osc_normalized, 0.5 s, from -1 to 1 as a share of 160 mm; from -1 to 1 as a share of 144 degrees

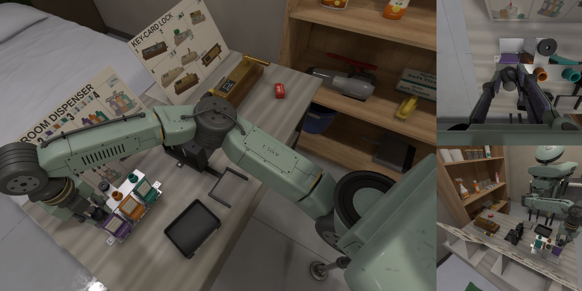R 630 444 935, 0 -1 -100, 34 -94 0, 29. Base. Camera 258 271 1509, 48 -28 -83, -61 -79 -9

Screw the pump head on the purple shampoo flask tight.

[0.006, -0.002, -0.002, 0.000, -0.001, -0.428, 0.61, 0.000, 0.000, 0.000]
